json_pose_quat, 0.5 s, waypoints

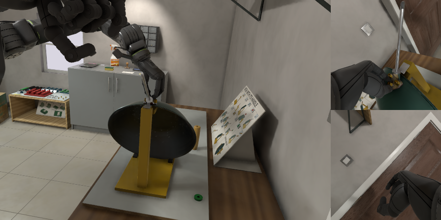R 602 -279 510, 64 0 -77, 77 0 64, 11, tips 14 23 91, 14 56 92, 5 36 62, -8 34 55, -17 33 50. L 564 215 314, 0 -1 -100, -96 28 -1, 1, tips 12 -31 104, 18 -50 107, 3 -40 102, -11 -40 102, -23 -42 92. Base. Camera 701 -532 538, -11 94 -33, 99 15 8
{"right": {"position": [0.602, -0.279, 0.510], "rotation": [0.242, 0.665, 0.665, 0.239], "gripper": 0.011, "thumb": [0.014, 0.023, 0.091], "index": [0.014, 0.056, 0.092], "middle": [0.005, 0.036, 0.062], "ring": [-0.008, 0.034, 0.055], "little": [-0.017, 0.033, 0.050]}, "left": {"position": [0.564, 0.215, 0.314], "rotation": [0.000, 0.599, -0.801, 0.003], "gripper": 0.001, "thumb": [0.012, -0.031, 0.104], "index": [0.018, -0.050, 0.107], "middle": [0.003, -0.040, 0.102], "ring": [-0.011, -0.040, 0.102], "little": [-0.023, -0.042, 0.092]}, "base": [0.000, 0.000, 0.000]}

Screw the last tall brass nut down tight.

{"right": {"position": [0.602, -0.278, 0.509], "index": [0.015, 0.055, 0.092], "little": [-0.018, 0.033, 0.050]}, "left": {"position": [0.565, 0.215, 0.314], "rotation": [0.001, 0.599, -0.801, 0.002], "gripper": 0.015, "thumb": [0.012, -0.026, 0.104], "index": [0.018, -0.056, 0.106], "middle": [0.003, -0.051, 0.105], "ring": [-0.011, -0.052, 0.102], "little": [-0.023, -0.051, 0.092]}}
